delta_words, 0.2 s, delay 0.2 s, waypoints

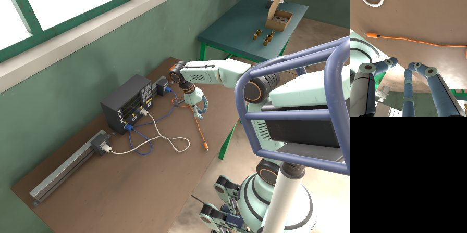R 139 785 712, 44 89 -9, 23 -1 97, 19, tips 0 -36 147, 7 4 147, -8 4 147. Base. Camera 885, 1 76 65, 100 -1 0

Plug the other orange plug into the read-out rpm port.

R right 13 near 53 cw 26 close 1t500499500i500500500m500500500 B499499500
